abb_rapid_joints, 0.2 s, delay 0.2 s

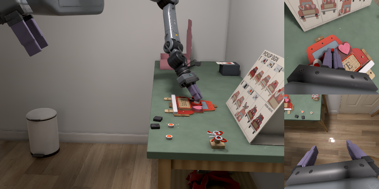R joints 44 111 -45 133 -54 16 -99, 353 -400 361, 32 30 -90, 70 -71 1, 94. L joints 54 72 -116 105 14 -26 -96, 428 376 44, 65 -11 -75, -17 -99 0, 8. Torso joints 689. Camera 953 -817 456, -55 78 -30, 82 58 0
T_ROB_R: MoveAbsJ [44.1,110.6,-45.2,133.2,-54.2,16.0,-99.1], vmax, fine, tool0;
T_ROB_R: g_MoveTo 94.0;
T_ROB_L: MoveAbsJ [54.4,72.0,-116.3,105.1,13.6,-25.7,-96.5], vmax, fine, tool0;
T_ROB_L: g_MoveTo 7.9;
Set_torso [689.3];

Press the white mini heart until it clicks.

T_ROB_R: MoveAbsJ [44.2,110.7,-45.1,133.2,-54.3,16.2,-99.1], vmax, fine, tool0;
T_ROB_L: MoveAbsJ [54.2,71.7,-116.1,104.8,13.1,-25.9,-96.3], vmax, fine, tool0;
T_ROB_L: g_MoveTo 9.0;
Set_torso [688.0];
